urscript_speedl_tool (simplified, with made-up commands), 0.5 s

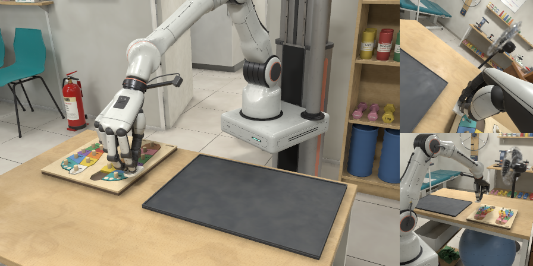R -205 509 967, 0 100 -1, -45 -1 -89, 1, tips 21 55 177, 34 77 179, 9 78 178, -14 58 88, -30 56 79. Camera 588, -2 40 91, 100 4 0

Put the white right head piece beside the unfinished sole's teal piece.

speedl(in_tool([-0.191, 0.014, 0.020, 0.00, 0.00, 0.05]), a=5)
rq_move(255)
set_thumb([0.000, 0.000, 0.000])
set_index([0.000, 0.000, 0.000])
set_middle([0.000, 0.000, 0.000])
set_ring([0.000, 0.000, 0.000])
set_little([0.000, 0.000, 0.000])
